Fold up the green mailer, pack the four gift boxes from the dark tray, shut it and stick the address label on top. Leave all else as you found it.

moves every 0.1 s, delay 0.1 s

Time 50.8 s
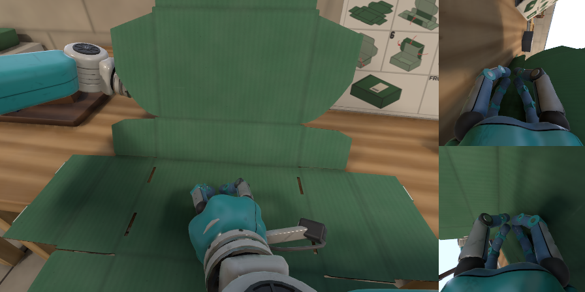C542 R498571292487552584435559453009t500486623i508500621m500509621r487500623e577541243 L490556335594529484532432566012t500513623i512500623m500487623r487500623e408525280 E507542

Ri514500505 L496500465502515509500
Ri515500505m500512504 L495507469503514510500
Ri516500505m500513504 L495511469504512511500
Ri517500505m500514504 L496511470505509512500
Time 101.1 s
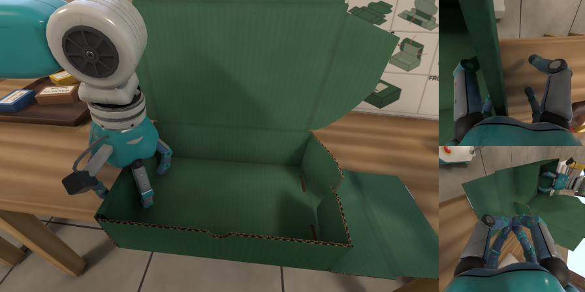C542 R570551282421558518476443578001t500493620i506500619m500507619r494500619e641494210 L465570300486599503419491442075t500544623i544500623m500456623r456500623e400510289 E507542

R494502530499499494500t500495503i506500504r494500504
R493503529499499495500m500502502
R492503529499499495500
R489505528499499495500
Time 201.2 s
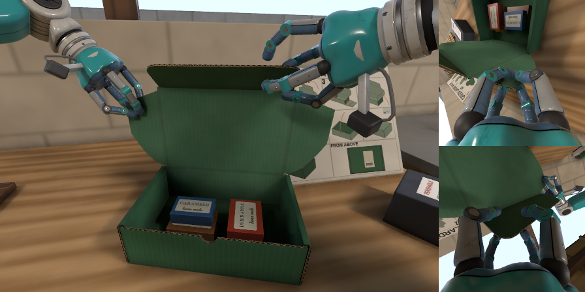C526 R521514329439538569450414503053t500466623i532500623m500533623r467500623e618502260 L459532349563577491436545437000t500509621i510500623m500495622r494500623e389499291 E507525

Li468497473m498532469r537498464
Li468497473m498532468r537498464
Lt499486491i468497473m498532468r537498464
Lt499486491i468497473m498532468r537498464
R502497497 Li468497473m498532468r537497464
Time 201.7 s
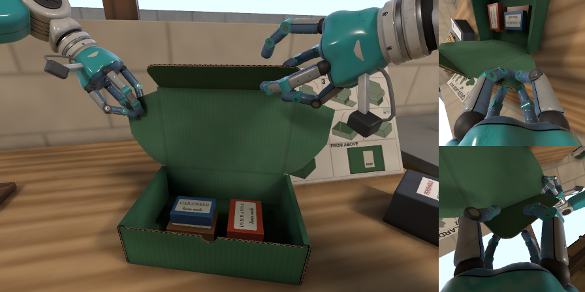C526 R521514329439538569450414503055t500466624i534500623m500534623r466500623e618502260 L459532349563577491436545437000t500509621i510500623m500495622r494500623e389499291 E507525

R511492487 Li468497473m498532468r537497464
R520486477499500501500 Lt499487491i468497473m498532468r537497464
R526479473495499501500 Lt499487491i468497473m498532468r537497463
R528473474491498501500 Lt499487491i468497473m498532468r537497463
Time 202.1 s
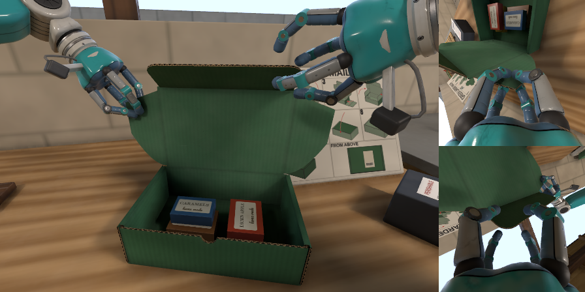C526 R525511324438538569450413503055t500466624i534500623m500534623r466500623e623499256 L459532349563577491436545437000t500509621i510500623m500495622r494500623e389499291 E507525

R526467482487498502500e523445480 Li468497473m498532468r537497463
R523464491484499503500e515441484 Lt499487492i468497473m498532468r537497463
R523465503481499503500e507456490 Lt499487492i468497473m498532468r537497463e500501500
R524473520478500503500e497485505 Lt499487492i468497473m498532468r537497463
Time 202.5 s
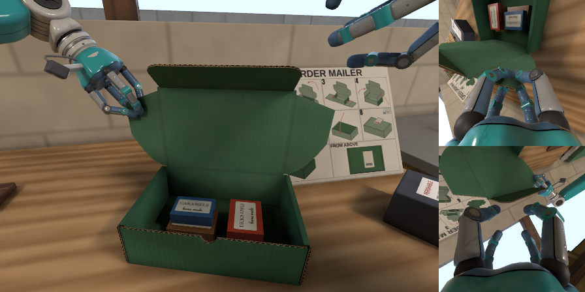C525 R537498316436548560452414518055t500466624i534500623m500534623r466500623e632477247 L459532349563577491436545437001t500509621i510500623m500495622r494500623e389499291 E507525

R524482533477500503500e488502520 Lt499487492i468497473m498532468r537497463
R522505536476499502500 Lt499487492i468497473m498532468r537497463
R521526535475500500500 Lt499487492i468497473m498532468r537497463
R516542526475501499500 Lt499487492i468497473m498532468r537497463
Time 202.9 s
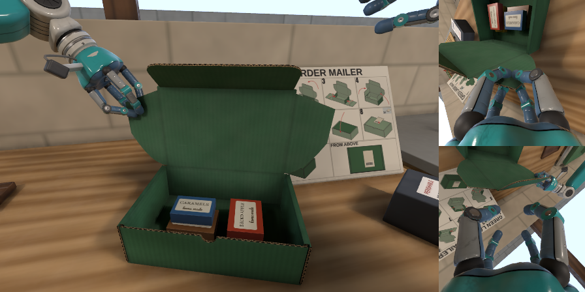C526 R547492327433563540455423546055t500466624i534500623m500534623r466500623e629475253 L459532349563577491436545437001t500509621i510500623m500495622r494500623e389499291 E507525

R509552517476502498500 Lt499487492i468497473m498532468r537497463
R504557509477503497500 Lt499487492i468497473m498532468r537497463
R501553504479503497500 Lt499487492i468497473m498532468r537497462
R500532501487502498500 Lt499487492i468497473m498532468r537497462
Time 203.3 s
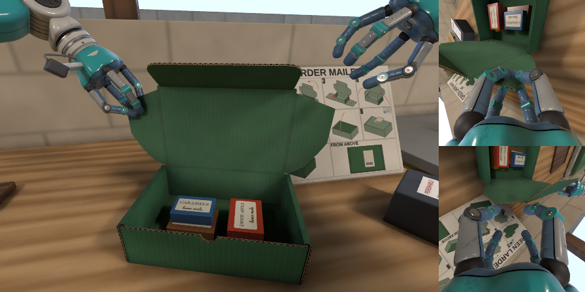C526 R552514336435574516455446571055t500466624i534500623m500534623r466500623e619483263 L459532349563577491436545437001t500509621i510500623m500495622r494500623e389499291 E507525

R500510499 Lt499487492i468497473m498532468r537497462
R500499498 Lt499487492i468497473m498532468r537497462
Li468497474m498532468r537497463
Li468497474m498532468r537497463
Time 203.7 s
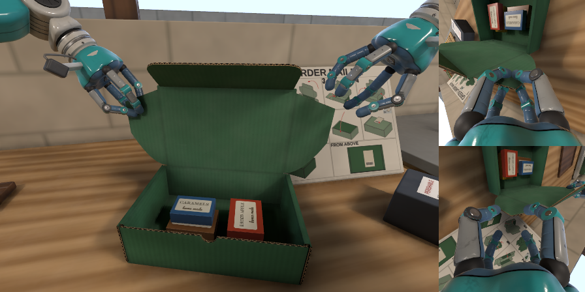C526 R552523336437577508456455578055t500466624i534500623m500534623r466500623e616486266 L459532349563577491436545437001t500509621i510500623m500495622r494500623e389499291 E507525

Lt499488493i468497474m498532468r537497463
R496503499501500500500t500506499i495500500m500495500r504500500 Lt499488493i468496474m498532468r537497463
R489511499502500500500e497504502 Lt499488493i468496474m498532468r537497463
R483518499503500500500t500506500r504500500e496507502 Lt499488492i469496474m498532468r537497462
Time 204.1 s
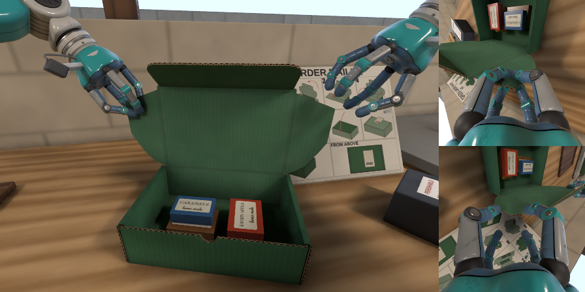C526 R551523336437577509456455578053t500467623i534500623m500534623r466500623e616486266 L459532349563577491436545437001t500509621i510500623m500495622r494500623e389499291 E507525

R481518499504500500500t500504500i495500500m500495500r504500500 Lt499488492i469496474m498532468r537497462
R485514499503500500500t500504500i495500500m500495500r504500500 Lt499488493i469496474m498532468r537497462
R493505499t500505500r504500500 Lt499488493i469496474m498532468r537497462
Rt500505500i495500500m500495500r504500500 Lt499488493i469496474m498532468r537497462
